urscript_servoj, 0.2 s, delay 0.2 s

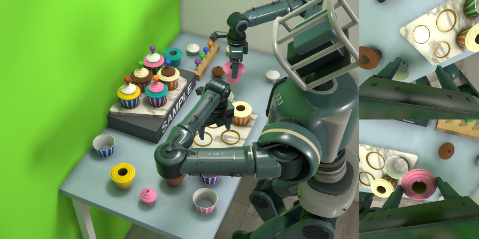R joints 97 70 -94 121 93 -91 28, 379 -294 151, 1 -1 -100, 40 -92 1, 84. L joints 85 26 -85 124 85 -91 58, 326 32 135, 5 -7 -100, -64 -77 2, 90. Torso joints 366. Base. Camera -69 1121 1381, 30 -63 -72, -91 -42 -2
servoj([1.6902, 1.2220, -1.6444, 2.1141, 1.6165, -1.5842, 0.4812]) # right
rq_move(60) # right
servoj([1.4902, 0.4521, -1.4879, 2.1651, 1.4757, -1.5841, 1.0099]) # left
rq_move(45) # left
set_torso([0.366])
set_base([0.000, 0.000, 0.0000])

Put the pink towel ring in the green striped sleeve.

servoj([1.6710, 1.0141, -1.6126, 2.1086, 1.6369, -1.5823, 0.7035]) # right
rq_move(67) # right
servoj([1.4407, 0.7186, -1.5116, 2.3315, 1.4825, -1.6152, 1.0577]) # left
set_base([0.000, 0.000, -0.0001])
